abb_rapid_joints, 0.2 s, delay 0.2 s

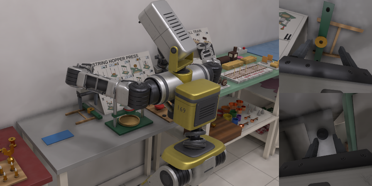R joints 97 47 -116 65 -82 56 17, 596 -376 53, 29 0 -96, 0 -100 0, 42. L joints 96 29 -110 73 100 -75 42, 539 177 59, 0 0 -100, 0 100 0, 83. Torso joints 325. Base. Camera -841 935 854, 71 -57 -42, -62 -79 3
T_ROB_R: MoveAbsJ [96.5,47.4,-116.1,65.5,-81.8,56.5,17.4], vmax, fine, tool0;
T_ROB_R: g_MoveTo 42.4;
T_ROB_L: MoveAbsJ [95.7,28.9,-110.0,73.2,100.0,-75.1,42.0], vmax, fine, tool0;
T_ROB_L: g_MoveTo 83.0;
Set_torso [325.1];
Set_base [0.0,0.0,0.0];

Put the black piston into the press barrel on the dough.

T_ROB_R: MoveAbsJ [96.1,46.6,-115.7,63.8,-81.5,56.4,16.7], vmax, fine, tool0;
T_ROB_L: MoveAbsJ [95.7,28.9,-110.0,73.2,100.1,-75.1,41.9], vmax, fine, tool0;
Set_base [-0.2,0.0,0.0];
